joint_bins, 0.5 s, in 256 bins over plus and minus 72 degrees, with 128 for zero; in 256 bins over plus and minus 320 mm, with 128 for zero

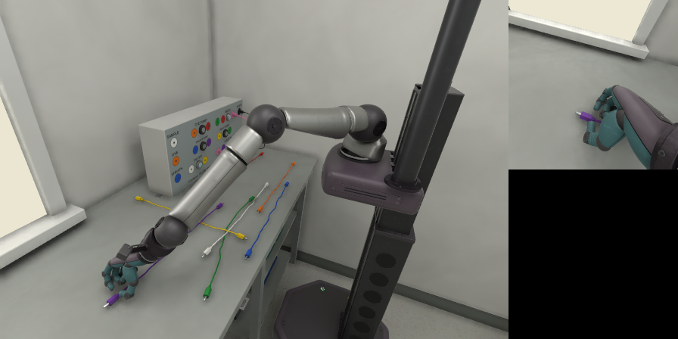R joints -48 85 11 46 100 -24 -53, 557 583 854, 3 44 -90, 100 -7 0, 13, tips 17 27 107, 17 67 108, 6 43 74, -10 40 66, -21 39 59. Torso joints 818. Base. Camera 74 862 1455, 34 -82 -45, -92 -40 4

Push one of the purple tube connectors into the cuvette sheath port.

128 134 131 119 130 126 123 34 128 128 128 128 128 128 128 128 128 128 128 128 128 128 128 128 128 128 128
